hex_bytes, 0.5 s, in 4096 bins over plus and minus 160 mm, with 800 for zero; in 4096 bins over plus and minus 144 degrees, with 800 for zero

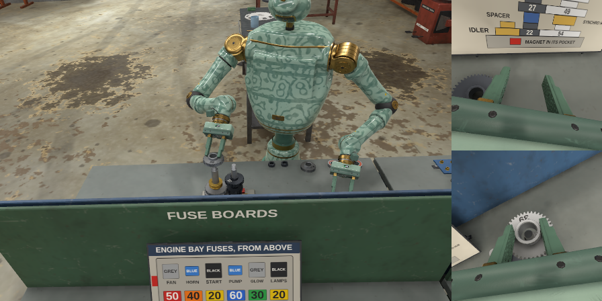R -85 747 978, -24 58 -78, -95 3 31, 39. L 419 937 935, -29 57 -77, -94 -3 33, 52. Base. Camera 1018, -3 60 80, 100 5 0

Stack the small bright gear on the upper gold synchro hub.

800800800800800800FFF6B54757DC86B7FF7B7878800800800
